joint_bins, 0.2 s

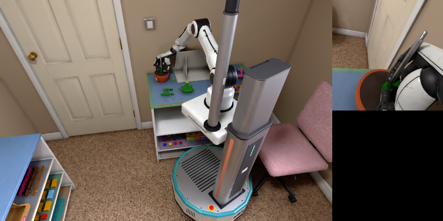R joints 16 59 71 -107 -58 109, 764 -19 844, -11 25 -96, 80 60 6, 6, tips 25 47 154, 25 85 156, 9 64 89, -15 61 79, -31 59 72. Torso joints 576. Base. Camera -574 730 1766, 64 -37 -67, -53 -85 -4

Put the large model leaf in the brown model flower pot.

128 128 128 128 128 128 14 128 125 128 128 131 129 128 128 128 128 128 128 128 128 128 128 128 128 128
